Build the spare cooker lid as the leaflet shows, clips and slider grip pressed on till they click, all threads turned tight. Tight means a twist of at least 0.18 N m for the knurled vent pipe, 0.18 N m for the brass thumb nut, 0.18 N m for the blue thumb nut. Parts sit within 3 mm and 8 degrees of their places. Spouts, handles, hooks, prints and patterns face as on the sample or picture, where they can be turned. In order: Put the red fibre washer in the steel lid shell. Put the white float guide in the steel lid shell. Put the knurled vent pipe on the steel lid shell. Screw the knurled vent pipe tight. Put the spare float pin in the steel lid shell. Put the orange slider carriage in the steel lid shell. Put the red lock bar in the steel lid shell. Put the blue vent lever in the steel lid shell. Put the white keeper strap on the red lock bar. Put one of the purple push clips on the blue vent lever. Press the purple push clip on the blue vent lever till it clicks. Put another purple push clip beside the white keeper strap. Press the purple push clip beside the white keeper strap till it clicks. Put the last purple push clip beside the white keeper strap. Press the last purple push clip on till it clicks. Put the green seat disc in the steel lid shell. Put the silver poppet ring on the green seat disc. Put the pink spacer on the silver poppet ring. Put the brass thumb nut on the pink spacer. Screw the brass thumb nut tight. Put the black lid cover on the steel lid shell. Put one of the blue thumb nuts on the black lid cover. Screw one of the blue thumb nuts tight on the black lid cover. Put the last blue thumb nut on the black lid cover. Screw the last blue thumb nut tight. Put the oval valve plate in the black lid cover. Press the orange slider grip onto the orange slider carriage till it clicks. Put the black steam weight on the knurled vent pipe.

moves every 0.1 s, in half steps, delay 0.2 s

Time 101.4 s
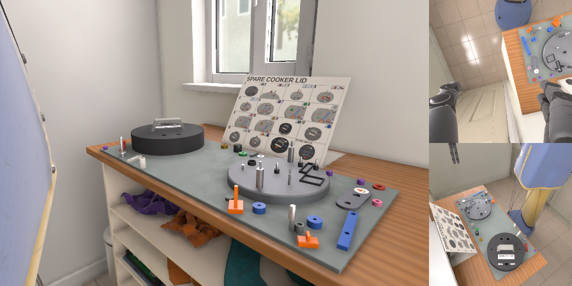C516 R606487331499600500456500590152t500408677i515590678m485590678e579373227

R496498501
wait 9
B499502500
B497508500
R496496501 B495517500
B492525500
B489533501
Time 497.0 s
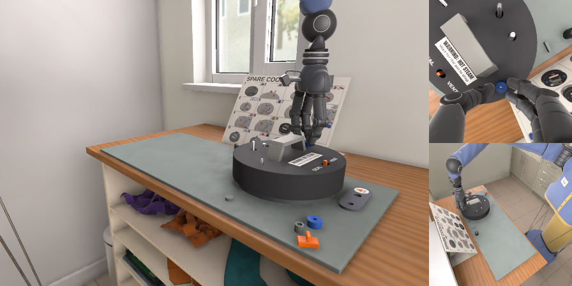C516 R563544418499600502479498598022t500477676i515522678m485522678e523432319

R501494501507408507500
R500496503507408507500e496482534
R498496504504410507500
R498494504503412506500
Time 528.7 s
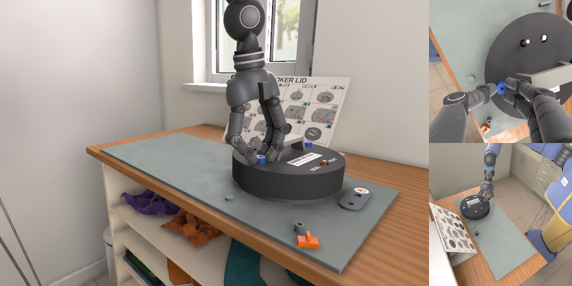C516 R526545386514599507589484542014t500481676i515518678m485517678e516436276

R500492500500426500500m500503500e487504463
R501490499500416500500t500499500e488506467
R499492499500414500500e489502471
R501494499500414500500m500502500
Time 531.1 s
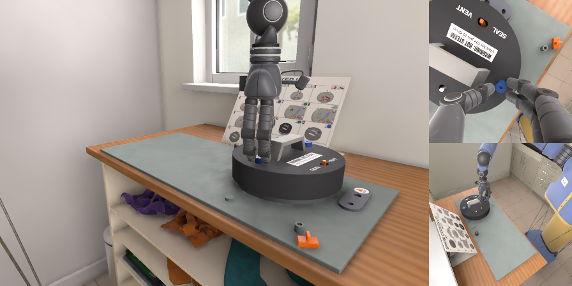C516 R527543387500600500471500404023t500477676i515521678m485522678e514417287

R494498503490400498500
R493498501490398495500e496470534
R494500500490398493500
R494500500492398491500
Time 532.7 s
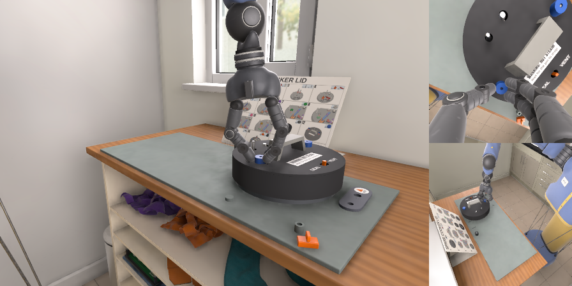C516 R526545387512599496593487466016t500479677i515518678m485518679e513410294

R501498501507604507500t500509497i500495498m500495498e507530485
R501498501510600505500t500510496i500493497m500493497
R500498500508596503500t500510496i500494498e502528468
R499498499507592502500i500493498m500493498e498512474
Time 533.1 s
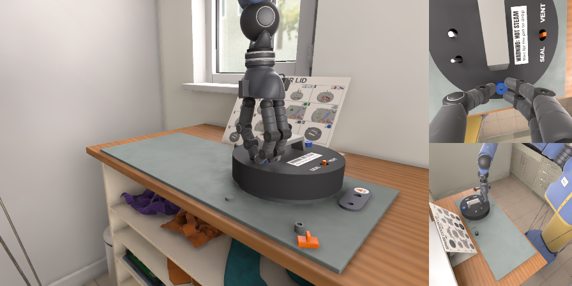C516 R527545387502600495544495410014t500480677i515517678m485516678e515416293

R499496499506594500500e496506479
R497496500504594499500t500510496
R497498500501594499500
R497498500501596499500e503520489
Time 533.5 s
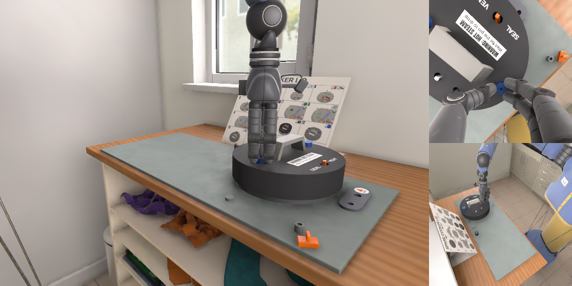C516 R527545387500600500475500403013t500480677i515516677m485515678e515419288

R497498500501596499500
R497498500500594500500e503516492
R499498499501594501500
R499498499501598501500
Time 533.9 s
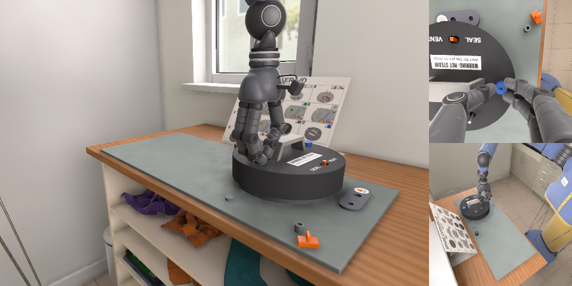C516 R527545387501600500418501443013t500480677i515516677m485515678e515422286

R497498497500600503500e503518494
R497498497500598506500
R497498500501598507500
R496498498505600509500e497526470
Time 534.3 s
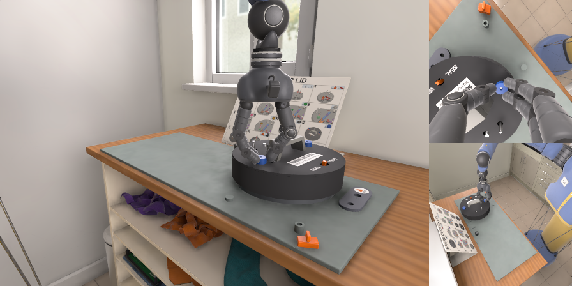C516 R527545386499600501401499513013t500480677i515516677m485515678e516426284

R496498496507600507500
R494498497507598507500
R494498497508598506500e490534452
R493498498510596505500
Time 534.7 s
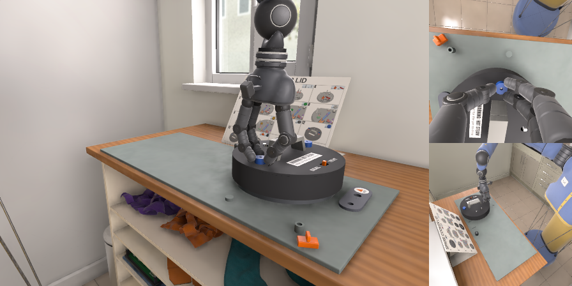C516 R527545386495600506436492576013t500481676i515516677m485515678e515431278

R493496498510594502500e488524461
R493496501508590500500
R491496503506588500500
R493496504503586500500e501508499
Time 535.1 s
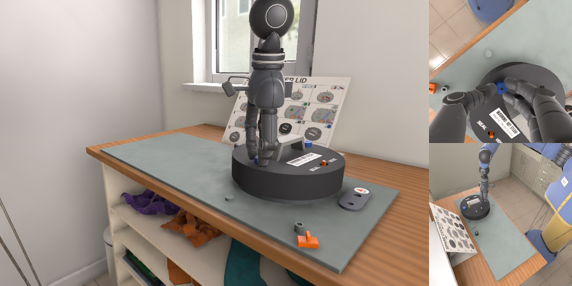C516 R527545385501599514502486599013t500481676i515516678m485516678e513436270

R494496506501584499500e505498514
R494496506501584499500e507496519
R496496504500586500500e511500526
R496496504500586500500
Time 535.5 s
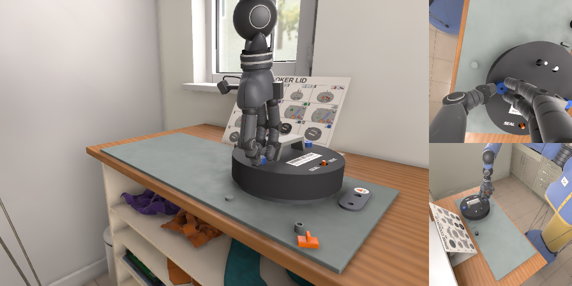C516 R526545386510599513561484578012t500481676i515516678m485516678e514437270

R496498504500562500500
R497496503500528500500
hold
hold
